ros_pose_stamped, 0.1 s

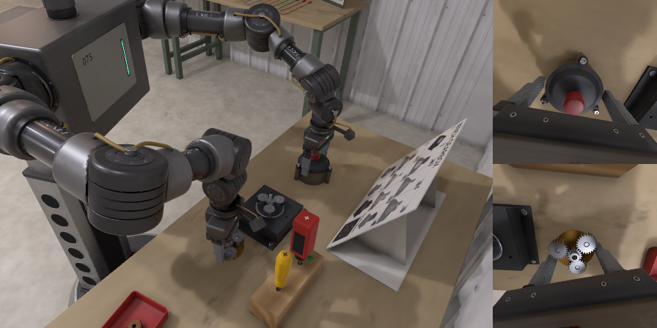R 489 -191 911, 0 0 -100, -11 -99 0, 71. L 657 197 896, 0 0 -100, -38 -93 0, 110. Base. Camera 662 -694 1616, -19 74 -65, 97 26 2
right_pose: {position: {x: 0.4889, y: -0.1914, z: 0.9109}, orientation: {x: -0.998, y: 0.056, z: 0.001, w: 0.001}}
right_gripper: {position: 0.0713}
left_pose: {position: {x: 0.6565, y: 0.1965, z: 0.8962}, orientation: {x: 0.981, y: -0.193, z: -0.002, w: 0.001}}
left_gripper: {position: 0.1097}
base: {forward: 0.0000, left: 0.0000, turn_left: 0.000}

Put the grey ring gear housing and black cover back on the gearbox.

right_pose: {position: {x: 0.5053, y: -0.1448, z: 0.9471}, orientation: {x: -0.996, y: 0.094, z: 0.001, w: 0.001}}
right_gripper: {position: 0.0615}
left_pose: {position: {x: 0.6563, y: 0.1973, z: 0.8742}, orientation: {x: 0.981, y: -0.193, z: 0.000, w: 0.001}}
base: {forward: -0.0001, left: 0.0000, turn_left: 0.000}
